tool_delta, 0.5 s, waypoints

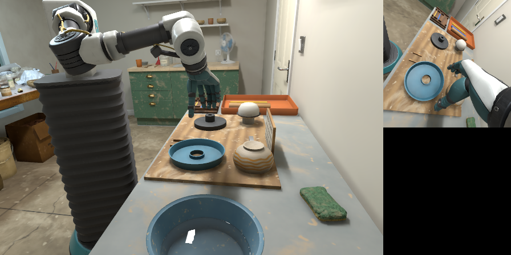R 13 211 699, -3 100 -4, 40 5 91, 96, tips 15 -12 123, 21 106 124, 4 106 125, -13 107 122, -28 104 102. Base. Camera 412, -2 36 93, 100 5 0

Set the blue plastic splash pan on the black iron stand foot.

R531541592495499476500
